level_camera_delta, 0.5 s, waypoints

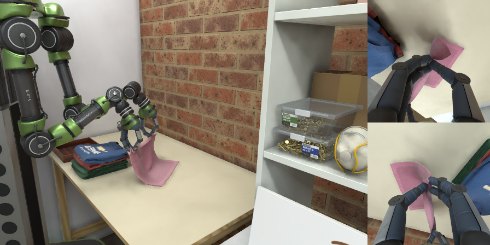R -231 432 1136, 0 100 0, -95 0 31, 0, tips 0 -10 145, 12 7 146, -12 8 147. L -179 427 1314, 0 100 0, 100 0 6, 0, tips 0 10 143, 12 -4 145, -12 0 146. Base. Camera 587, 0 27 96, 100 0 0

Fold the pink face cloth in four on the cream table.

R475510507500500500499t500531480i500476487m500474485 L475511509500500500500t500473484i500521488m500523485 B500500500
